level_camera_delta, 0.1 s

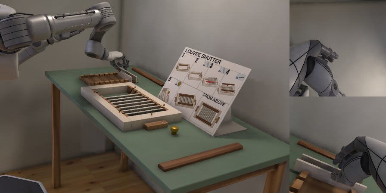R -98 511 1900, 30 87 38, 81 -44 37, 18, tips 17 43 134, 26 78 137, 6 76 137, -11 43 72. L -359 279 1902, 76 -56 -33, -45 -8 -89, 104, tips 9 10 133, 25 -112 135, 6 -113 135, -11 -113 131. Base. Camera 577, 3 33 94, 100 -8 0

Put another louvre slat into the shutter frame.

R500501500501499500499t500500500i500499500m500499500r500500501 L500500500500500500500
